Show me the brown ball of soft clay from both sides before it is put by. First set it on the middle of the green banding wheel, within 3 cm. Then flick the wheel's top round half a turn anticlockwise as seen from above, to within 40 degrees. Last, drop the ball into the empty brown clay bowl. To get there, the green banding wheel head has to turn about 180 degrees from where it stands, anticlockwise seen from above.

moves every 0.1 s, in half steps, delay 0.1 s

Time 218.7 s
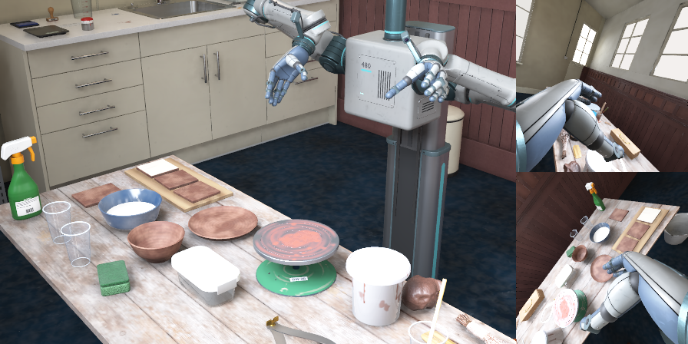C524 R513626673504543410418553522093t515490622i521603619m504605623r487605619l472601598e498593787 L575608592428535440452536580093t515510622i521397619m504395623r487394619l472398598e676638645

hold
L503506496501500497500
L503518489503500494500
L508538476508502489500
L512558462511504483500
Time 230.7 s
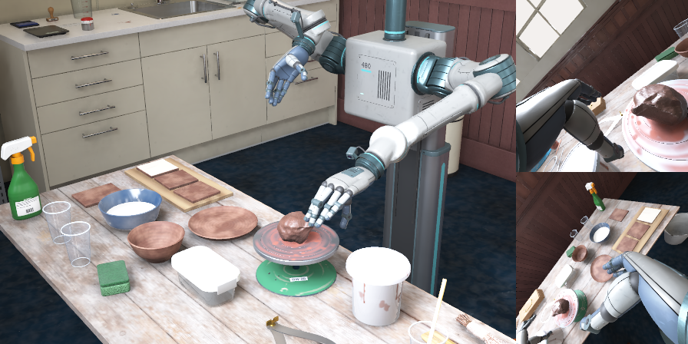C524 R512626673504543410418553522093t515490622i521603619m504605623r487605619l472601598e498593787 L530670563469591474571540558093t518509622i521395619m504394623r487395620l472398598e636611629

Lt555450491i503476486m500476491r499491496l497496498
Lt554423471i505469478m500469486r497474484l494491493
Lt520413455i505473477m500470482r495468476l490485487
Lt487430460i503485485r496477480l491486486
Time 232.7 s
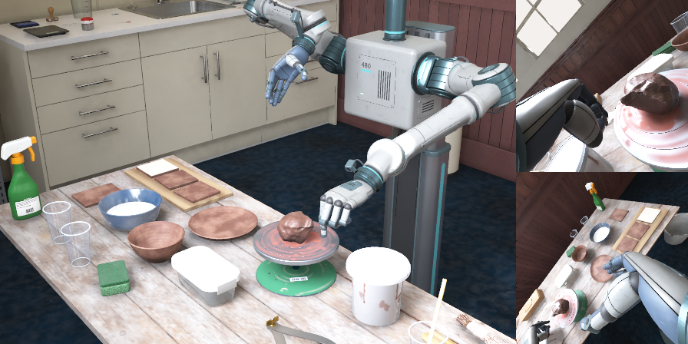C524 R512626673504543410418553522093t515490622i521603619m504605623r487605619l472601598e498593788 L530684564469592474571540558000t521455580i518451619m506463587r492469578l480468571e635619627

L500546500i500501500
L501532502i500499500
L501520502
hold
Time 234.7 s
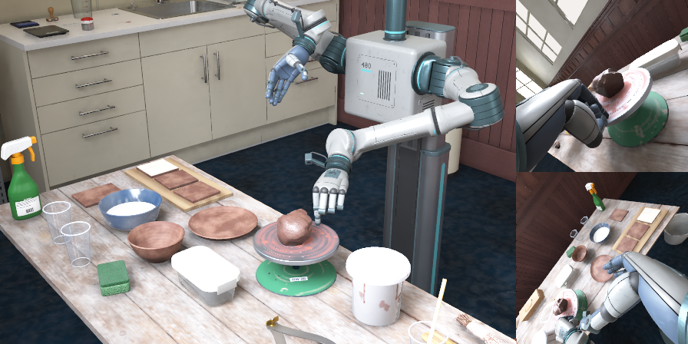C524 R513626673503543410418553522093t515490622i521603619m504605623r487605619l472601598e498593787 L525688598488591460525542587000t521455580i518453618m506463587r492469578l480468571e620628626

L413510523504462498500i500502499
L412510505502462499500i500503499e369522544
L419510488501464497500e378528555
L429510476501468497500i501504498e393526563
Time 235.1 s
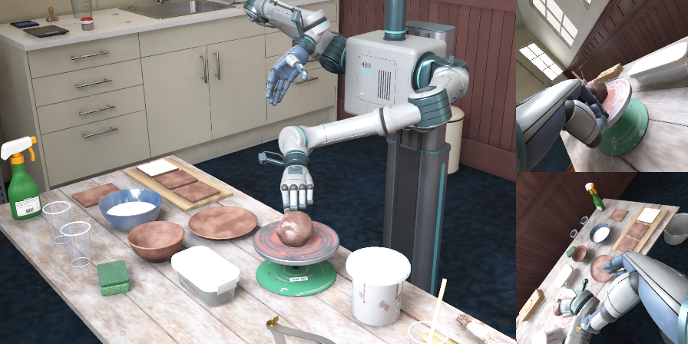C524 R513626673503543410418553522093t515490622i521603619m504605623r487605619l472601598e498593787 L507688599499591459499541591000t521455580i518452618m506463587r492469578l480468571e592632635

L449510477502476499500i501506497e424526553
L468510483502486499500i501507497e451518540
L485508492502494499500i501506498
L493504499i501507497
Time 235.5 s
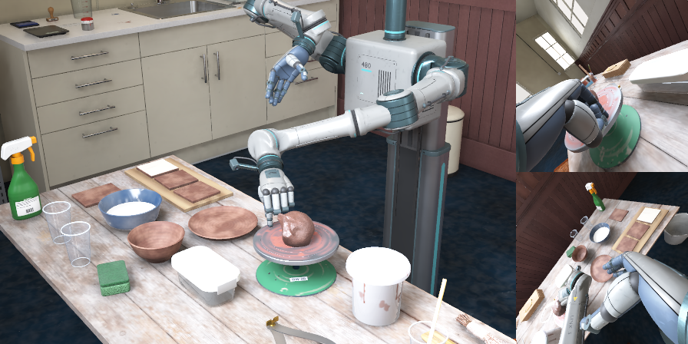C524 R513626673504543410418553522093t515490622i521603619m504605623r487605619l472601598e498593787 L500688595505591459488541590000t521455580i518452618m506463587r492469578l480468571e580635643

L496500502i502509496
L498492501i502510495
L501482502
L501470502i499497502
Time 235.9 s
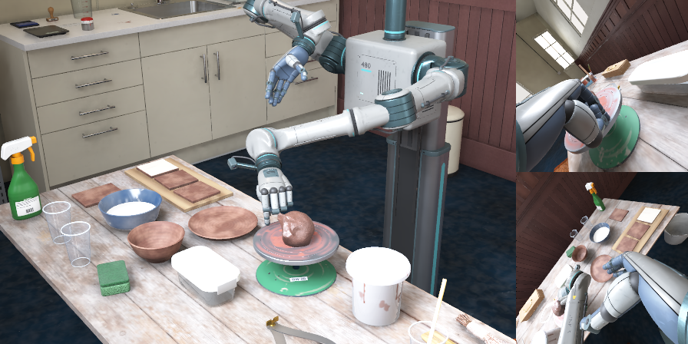C524 R512626673504543410418553522093t515490622i521603619m504605623r487605619l472601598e498593787 L500686595505591460488541591000t521455580i520461614m506463587r492469578l480468571e581634643

L500450500i499492504
L502430499i498492504
L515418494503508505500i499495502e539462471
L532418488506516511500e576460451
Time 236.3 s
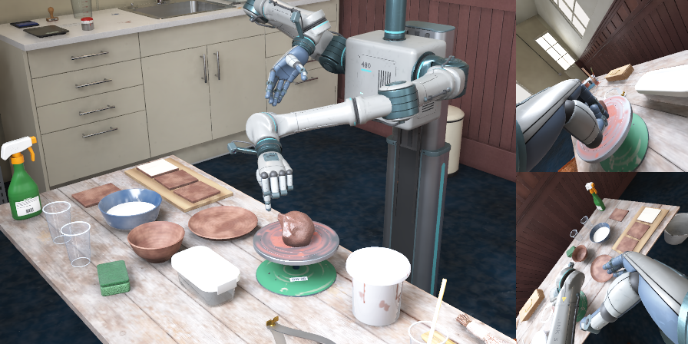C524 R512626673504543410418554522093t515490622i521603619m504605623r487605619l472601598e498593787 L502670595501592460491539591000t521455580i518451619m506463587r492469578l480468571e585627640

L545438478510522515500e600468445
L551466477511526517500e609482449
L551486477511528517500e611496457
L551494477512530519500
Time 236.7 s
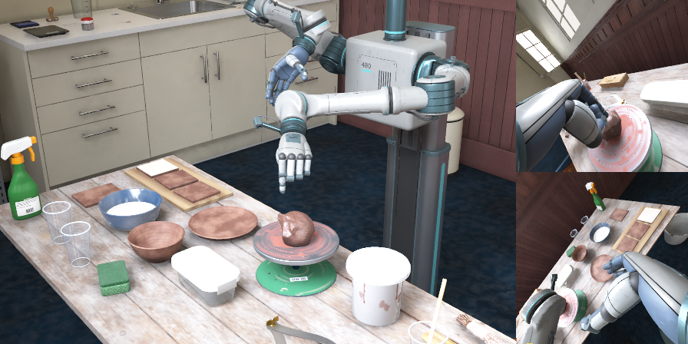C524 R512626673504543410418553522093t515490622i521603619m504605623r487605619l472601598e498593788 L512663590483594470505532595000t521455580i518450619m506463587r492469578l480468571e607622629

L553500477512530519500
L553502477510528519500
L549502477509526518500
L543504479508524516500
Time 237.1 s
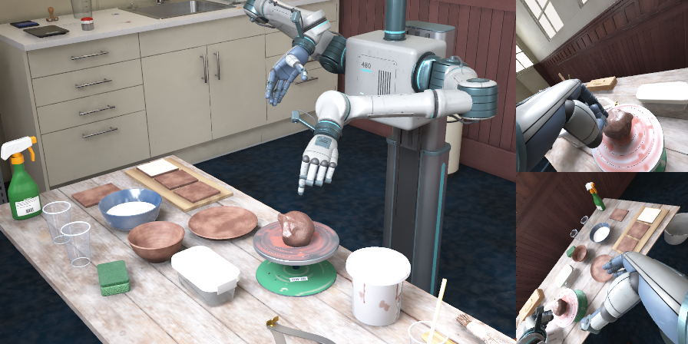C524 R513626673504543410418553522093t515490622i521603619m504605623r487605619l472601598e498593788 L521663586467592481519527595000t521455580i518450619m506463587r492469578l480468571e630625626

L533502485507520512500
L520500492505512509500
L509500495502506504500
L502500499
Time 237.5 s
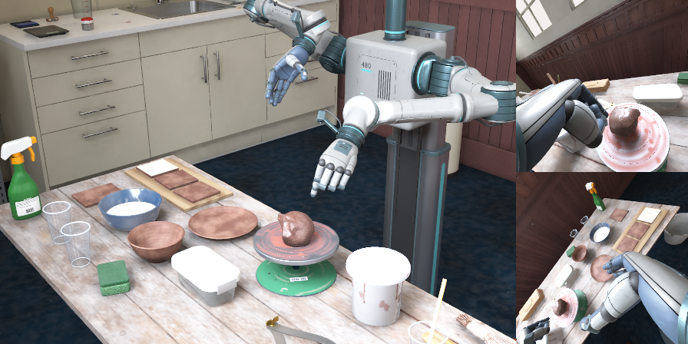C524 R513626673504543410418553522093t515490622i521603619m504605623r487605619l472601598e498593788 L526663584459590487527525593000t521455580i518450619m506463587r492469578l480468571e639626627

hold
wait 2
Lt499500504i499495502m500499502
Lt498506520i498479504m500494514r499498511l500499503
Lt495529538i500461503m498470531r497482532l498493518
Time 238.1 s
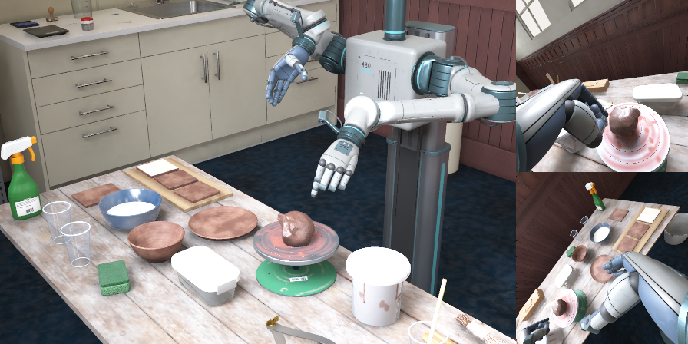C524 R512626673504543410418553522093t515490622i521603619m504605623r487605619l472601598e498593787 L526663584459591488527525593000t520457592i516438622m506460596r491468584l480467573e639626627

Lt495545536i504455498m498447533r496457542l493467533
Lt496546522i504468497m499442521r497440531l490445528
Lt498528506i504482496m500460506r499445512l494440509
Lt499516500m500479499r500470500l496460496
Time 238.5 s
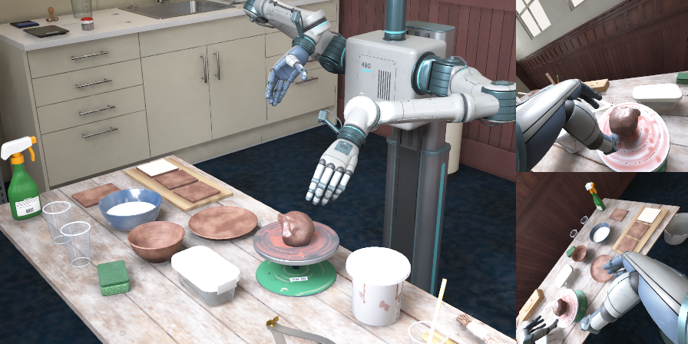C524 R513626673504543410418553522093t515490622i521603619m504605623r487605619l472601598e498593787 L526663584459591488527525593087t516503623i520399620m504402624r487411623l471417605e639626627

Lr500486497l501484495
Lr500493498l502495498
L496506497l502497498
L491516496r500497499
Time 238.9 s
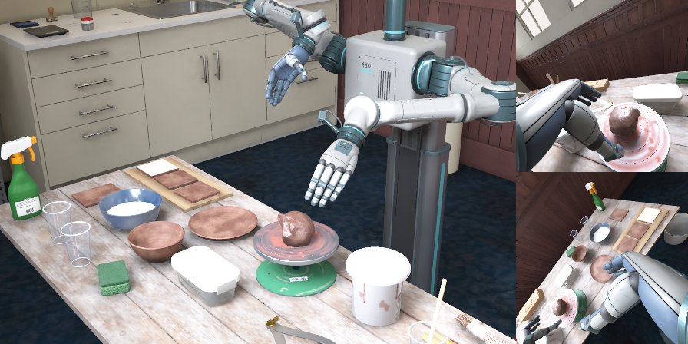C524 R513626673504543410418553522093t515490622i521603619m504605623r487605619l472601598e498593787 L525664584459591488527525593093t515510622i521396619m504395623r487395620l472399599e639626626

L484528495503500501500
L476538492
L473544492
L472544490e469518496
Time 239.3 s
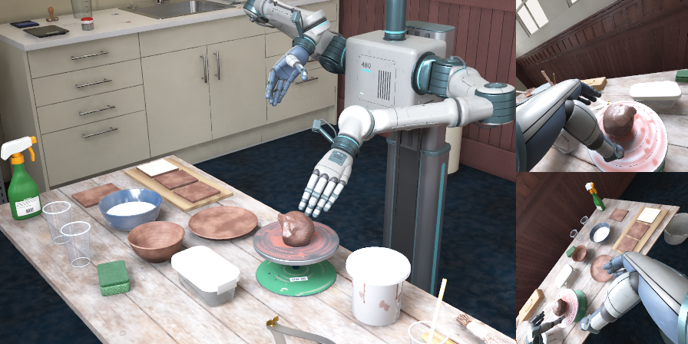C524 R512626673504543410418553522093t515490622i521603619m504605623r487605619l472601598e498593787 L520673583459591489527524593093t515510622i521396619m504395623r487394619l472398598e634628626

L472542490e467520497
L473542492e470518498
L477534492
L486524494
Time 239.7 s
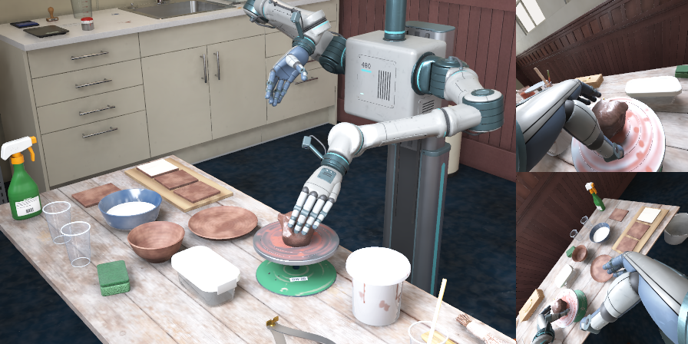C524 R512626673504543410418553522093t515490622i521603619m504605623r487605619l472601598e498593787 L515680581459591489527524593093t515510622i521396619m504395623r487394619l472398598e628631625

L492512497
hold
L500500500
hold
Lt500496500i500503501m500504500r500503500l500503501
Lt500495500i500505501m500505500r500505500l500504502
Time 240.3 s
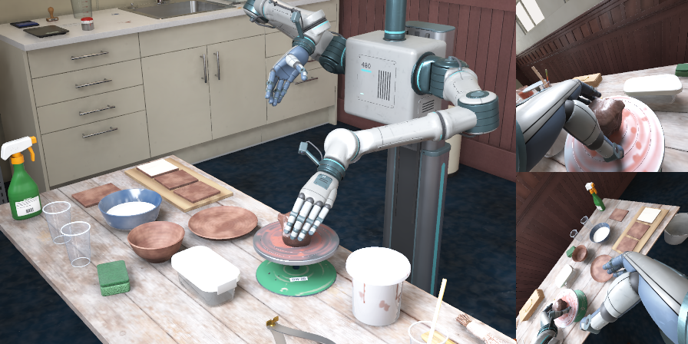C524 R512626673504543410418553522093t515490622i521603619m504605623r487605619l472601598e498593787 L514682581459591489527524593093t515509622i521397619m504395623r487395619l472399599e626632625

Lt500495500i500504501m500505500r500505500l500503502
Lt500495500m500505500r500505500
Lt500495500i500502501m500505500r500505500
Lt500495500i500514503m500505500r500505500l500502501
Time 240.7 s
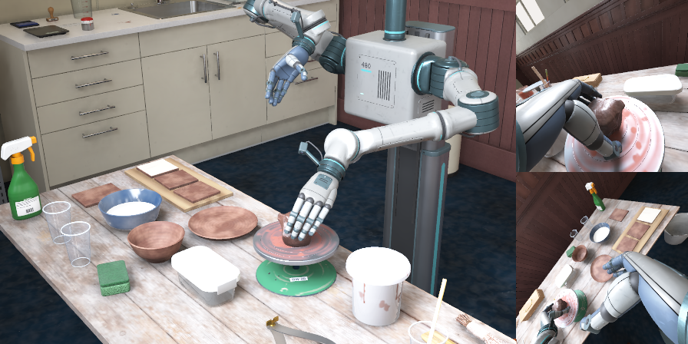C524 R512626673504543410418553522093t515490622i521603619m504605623r487605619l472601598e498593787 L514682581459591489527524593086t515502622i521401620m504402623r487402620l472402600e626632625

Lt500495500i500501501m500505500r500505500l500503502
Lt500495500i500502500m500505500r500505500
Lt500496500i499508501m500505500r500505500l500503501
Lt500497500i500502500m500505500r500505500l500503501
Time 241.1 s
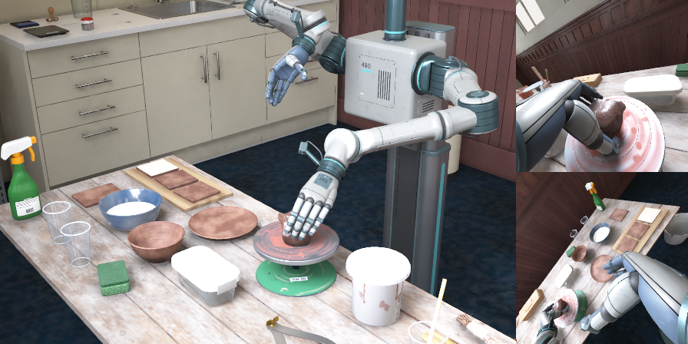C524 R512626673504543410418553522093t515490622i521603619m504605623r487605619l472601598e498593787 L514681580459591489527524593075t515497622i521406622m504407623r488408620l472405602e626632625

Lt500497500i500508501m500505500r500505500
Lt500497500i500512501m500505500r500505500l500499500
Lr500505500
Lt500501500i499506501m500505500r500505500l500499500
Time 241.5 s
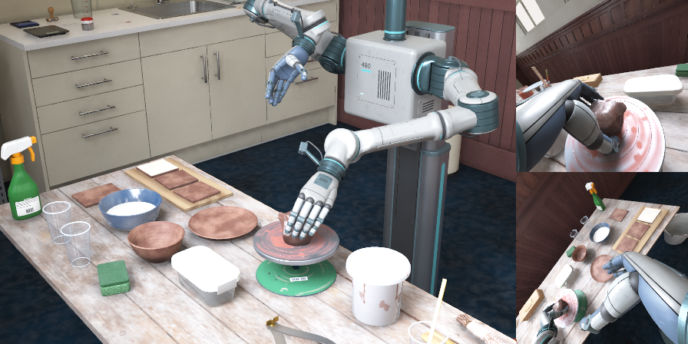C524 R513626673504543410418553522093t515490622i521603619m504605623r487605619l472601598e498593787 L514681580459590489527524593071t515497622i522411622m504410623r488414620l472406602e626632625

Lm500505500r500505500l500502501
Lr500505500l500504501
Li500503500m500505500r500505500l500504502
Lr500505500
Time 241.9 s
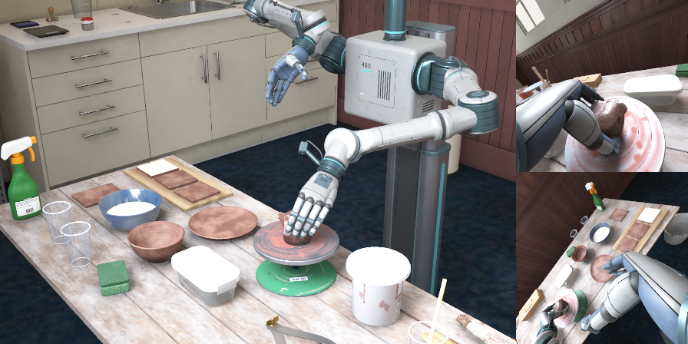C524 R513626673504543410418553522093t515490622i521603619m504605623r487605619l472601598e498593787 L514681580459590488527524593072t516499622i521412623m503412623r487419620l472409604e626632625

Lt499499500m501505500l500499500
Lr500505500l501503501
Lt499495500i500507501m500501500r500501500l501509503
Lt499489500i499509501m500503500
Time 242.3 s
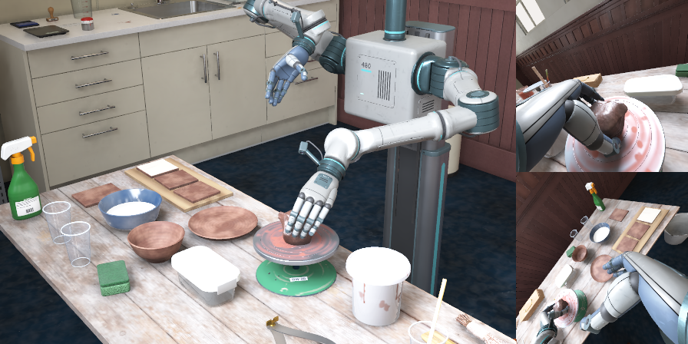C524 R513626673504543410418553522093t515490622i521603619m504605623r487605619l472601598e498593787 L514681580459590488527524593071t516499622i521413623m504412623r487419620l472415606e626632625

Lt499484500i499512501m500504500
L498492501i499512500
L496478502t499484499i500513500m501506499r500502500l500501500
L481454508494506501500i500513500r500503500l500501500
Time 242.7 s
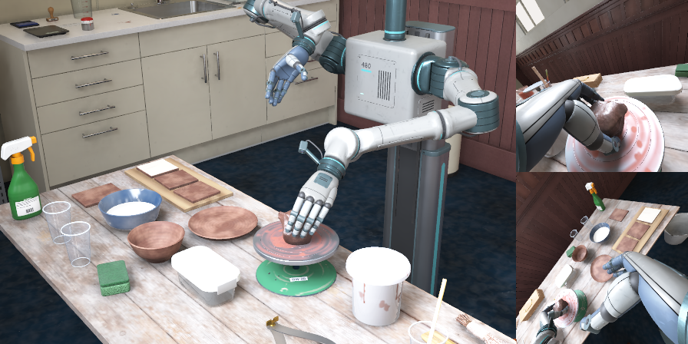C524 R512626672504543410418553522093t515490622i521603619m504605623r487605619l472601598e498593788 L514679581459591489527524593070t515497623i521414623m504412623r487418620l473419606e626631625

L464428517488510502500t500483498i500513500m501507499r500504500l500502500
L443426530480516504500i499514500
L425438537473520505500
L415450540473522505500t500483499e449496506
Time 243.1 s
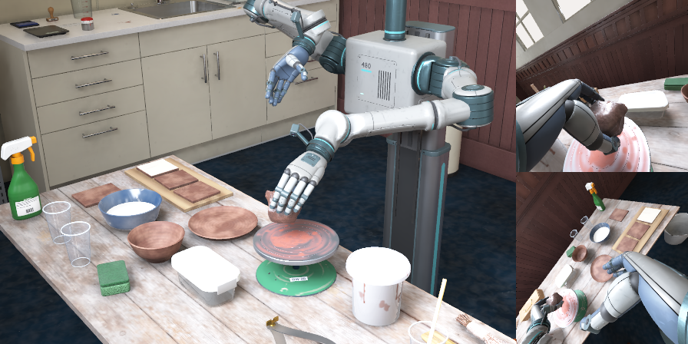C524 R513626673504543410418553522093t515490622i521603619m504605623r487605619l472601598e498593787 L502666586455588481537537585069t515497623i521414623m504412623r487419620l473421607e620627626

L415452540471524506500e447502507
L417454539471524506500r500504499l500501501
L416450542471524506500t500482498m500507500
L418454541471524506500i499514500r500504500
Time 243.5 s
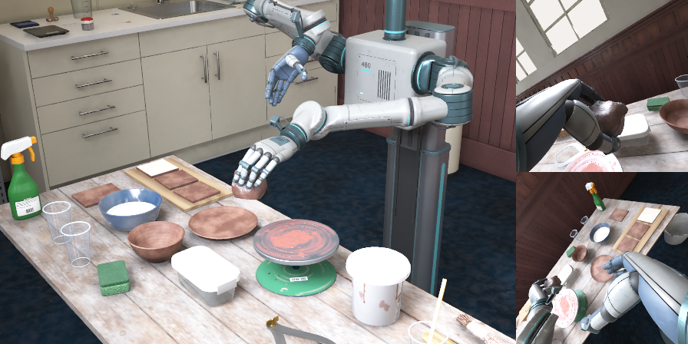C524 R512626672504543410418553522093t515490622i521603619m504605623r487605619l472601598e498593787 L483656594448581472549555568069t515497623i521414623m504413623r487420619l473421607e608627628

L415452540471524509500
L414454538472524508500
L416456538473522505500m501507499
L413460537476520506500
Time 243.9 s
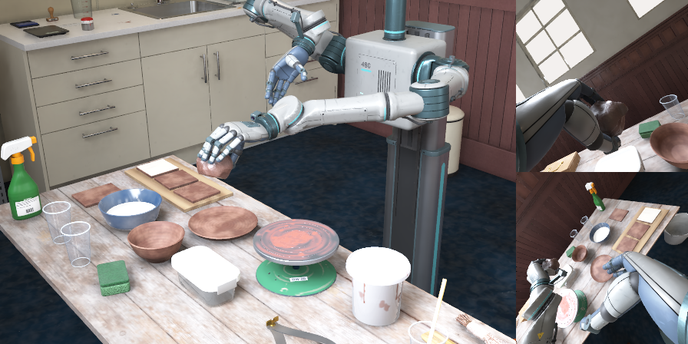C524 R512626672504543410418553522093t515490622i521603619m504605623r487605619l472601598e498593787 L464647602439572466556569546068t516497623i521414623m503413623r487420620l473422607e595625634

L410468531480516506500
L412478522486510503500t499481498
L419488513492506502500r501504499
L437494508
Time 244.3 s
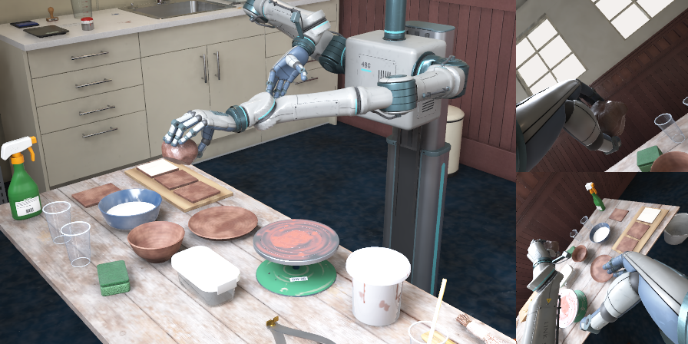C524 R512626672503543410418553522093t515490622i521603619m504605623r487605619l472601598e498593787 L445642607434567465558574532068t517497623i521415623m504414623r487420620l473422607e576625647

L457496504i500514500
L480494501
L496494500499500503500m500507499
hold
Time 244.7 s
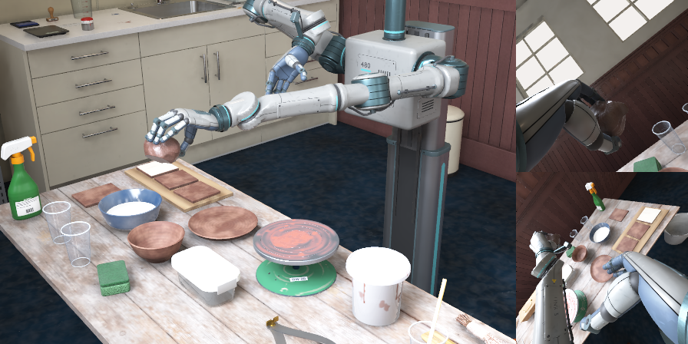C524 R512626673504543410418553522093t515490622i521603619m504605623r487605619l472601598e498593787 L438641608433566465558575532068t517497623i522415623m504414623r487421619l473422607e567627659

hold
Ll500501500
R501504502e500506500 L499502503r500504500e497506504
R501514502e500516500 L501512502e497516504
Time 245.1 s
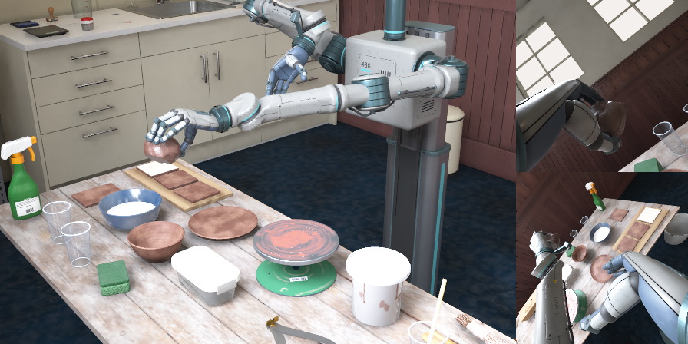C524 R512627673504543410418553522093t515490622i521603619m504605623r487605619l472601598e498593787 L438642608433566465558575532068t517498623i522415623m504414623r487421620l473423607e567628659

R500526500e500528500 L500524500e500526500
R500536500e500536500 L502536499e502536499
R500546500e500542500 L502546499e501544497
R501552502e499546498 L502550499e501548497
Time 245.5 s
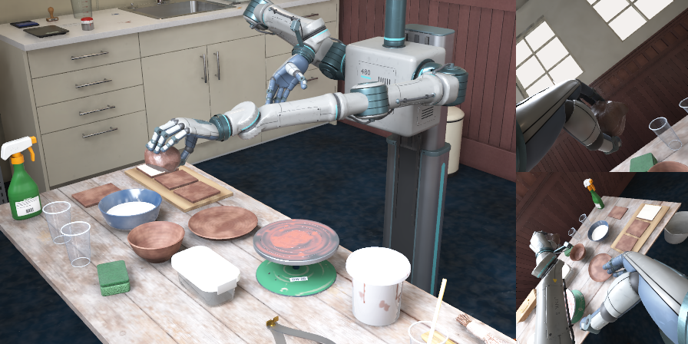C524 R512636672504543410418553522093t515490622i521603619m504605623r487605619l472601598e497601787 L438651608433566465558575532068t517498623i522415623m504414623r487421620l473423607e567636659

R503550501e499546498 L503546501i499514499e502546499
R503546501e500544500 L501542502e502544499
R501542502e500542500 L501538502m501507499e500540500
R501538502e500540500 L501536502t499480498i499515500m501508500r500504500l500501500e500538500
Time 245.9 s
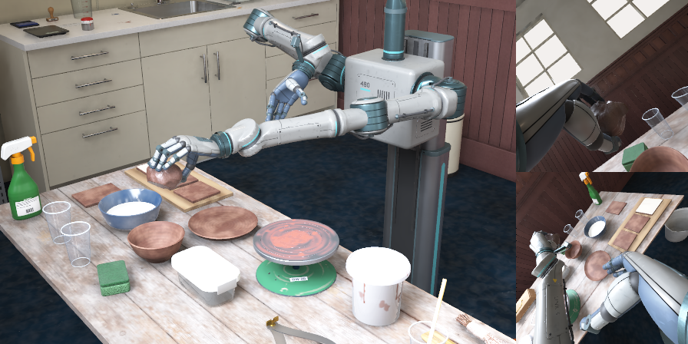C524 R512646673504543410418553522093t515490622i521603619m504605623r487605619l472601598e497610787 L438662608433566465558575532068t517498623i521415622m504414623r487421620l473423607e567646659

R501538502e500540500 L501534502t499480497m501508499e502538499
R500538500e500540500 L503536501e501538497
R500538500e500540500 L502538499e502538499
R503538501e500540500 L502536499e500538500
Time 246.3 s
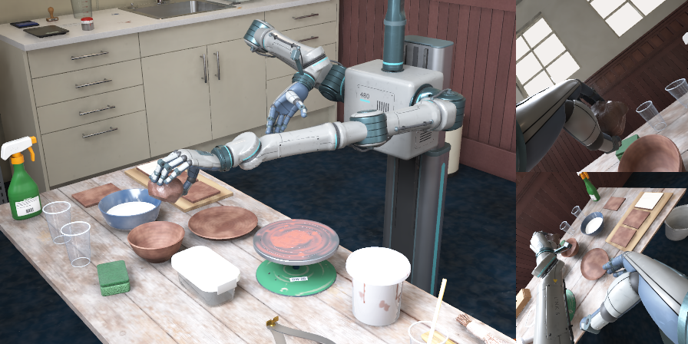C524 R512654672504543410418553522093t515490622i521603619m504605623r487605619l472601598e497619787 L438670608433566465558575532067t518497623i521415623m504414623r487421620l473424607e567654659

R503540501e500540500 L501536502e500540500
R501540502e500540500 L501536502e502540499
R500538500e500540500 L501536502e502538499
R500536500e500540500 L501534502e502538499
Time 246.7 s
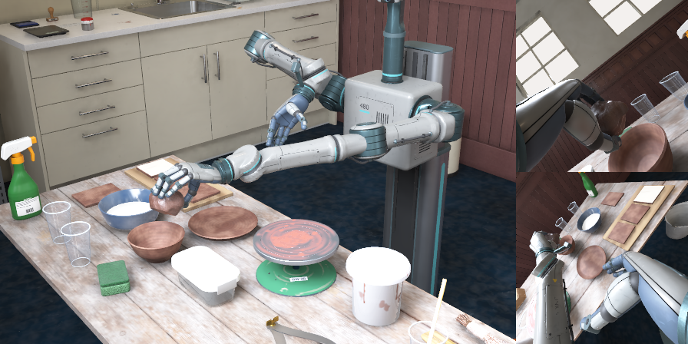C524 R512662672504543410418553522093t515490622i521603619m504605623r487605619l472601598e497628787 L438678608433566465558575532067t518497623i521415623m504414623r487421620l473424607e567663659

R501528502e503538501 L501526502e500534500
R501516502e503526501 L503516501e500522500
hold
hold
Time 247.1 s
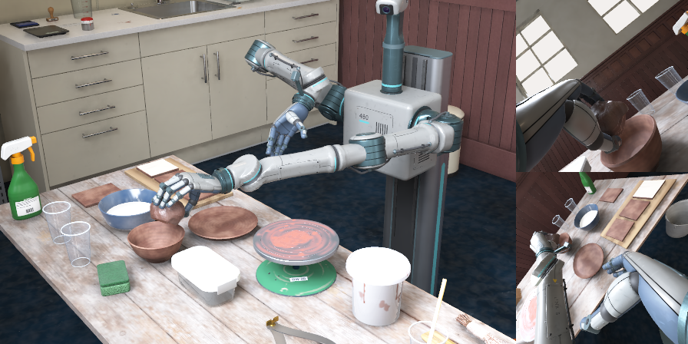C524 R512666672504543410418553522093t515490622i521603619m504605623r487605619l472601598e498634788 L438682608433566465558575532067t518497623i521415623m504414623r487421620l473424607e567668659

hold
hold
hold
L500500500t498482498i500514500m500507500r501503500l500498500
